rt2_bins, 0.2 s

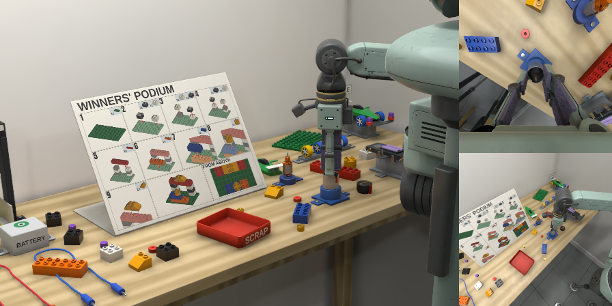R 588 -93 82, 0 0 -100, 65 -76 0, 28. Camera -504 1018 617, 76 -57 -31, -61 -79 -3

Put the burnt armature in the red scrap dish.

0 128 128 128 128 128 128 255
